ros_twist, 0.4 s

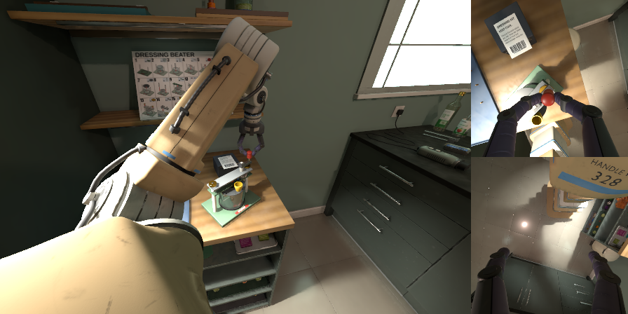R 256 -203 425, 0 0 -100, 0 100 0, 126, tips 0 -74 146, 0 74 147. L 410 580 221, 6 12 -99, 84 -54 -1, 14, tips 0 13 146, 0 -17 146. Base. Head 61 31. Camera 63 80 567, 42 75 -52, 87 -49 0

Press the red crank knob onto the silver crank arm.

right_twist: {linear: {x: 0.000, y: 0.000, z: 0.000}, angular: {x: 0.00, y: 0.00, z: 0.00}}
right_gripper: {position: 0.126}
right_thumb: {thumb_x: 0.000, thumb_y: 0.000, thumb_z: 0.000}
right_index: {index_x: 0.000, index_y: 0.000, index_z: 0.000}
left_twist: {linear: {x: 0.000, y: 0.001, z: -0.020}, angular: {x: 0.00, y: 0.00, z: 0.00}}
left_gripper: {position: 0.001}
left_thumb: {thumb_x: 0.000, thumb_y: 0.000, thumb_z: 0.000}
left_index: {index_x: 0.000, index_y: 0.000, index_z: 0.000}
cmd_vel: {linear: {x: 0.000, y: 0.000}, angular: {z: 0.000}}
head: {pan: 0.00, tilt: 0.00}
